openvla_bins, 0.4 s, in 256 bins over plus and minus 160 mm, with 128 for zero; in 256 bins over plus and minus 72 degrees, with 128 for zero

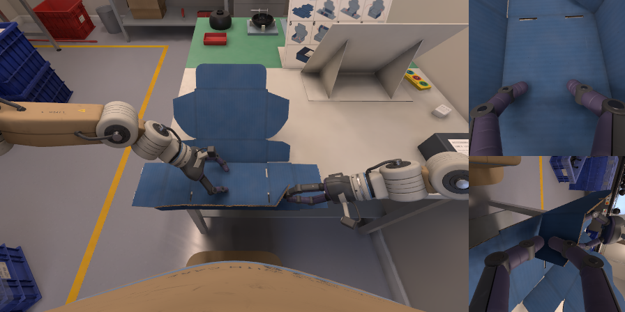R 148 109 519, -80 26 54, -59 -50 -64, 5, tips 0 -12 146, 0 9 146. L -28 67 582, 65 43 62, -1 83 -56, 50, tips 0 34 146, 0 -32 146. Base. Head 0 56. Camera 1338, 0 -56 -83

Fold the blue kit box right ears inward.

79 124 131 128 113 107 15 128 128 128 128 129 129 128 128 128 128 128 128 101 128 128 128 128 128 129 128 128 128 128 128
